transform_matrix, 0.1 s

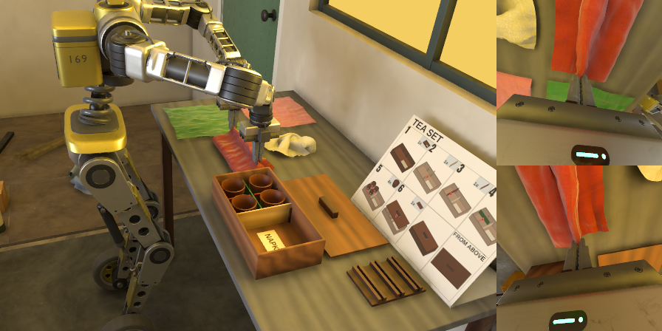R 409 -215 64, 0 -1 -100, 100 5 0, 2. L 399 4 63, 0 0 -100, -100 -4 0, 2. Base. Camera -58 -1337 803, 31 79 -53, 94 -32 7
right matrix: -0.045 0.999 -0.002 0.409 0.999 0.045 -0.008 -0.215 -0.008 -0.002 -1.000 0.064; gripper: 0.002
left matrix: 0.040 -0.999 -0.004 0.399 -0.999 -0.040 0.001 0.004 -0.002 0.004 -1.000 0.063; gripper: 0.002
base: 0.000 0.000 0.000

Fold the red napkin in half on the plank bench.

right matrix: -0.047 0.999 0.002 0.425 0.999 0.047 -0.008 -0.214 -0.008 0.001 -1.000 0.051; gripper: 0.000
left matrix: 0.039 -0.999 0.000 0.416 -0.999 -0.039 0.002 0.005 -0.002 0.000 -1.000 0.050; gripper: 0.000
